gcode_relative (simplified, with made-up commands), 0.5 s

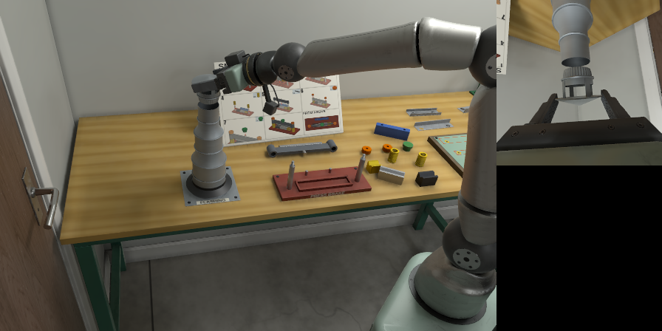R 673 80 321, 89 12 -44, -13 99 0, 76. Base. Camera 85 750 777, 45 -65 -62, -80 -60 5

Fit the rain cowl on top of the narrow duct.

G91 G1 X1.5 Y-0.8 Z-15.9 A0.0 B0.0 C0.0 S66.5
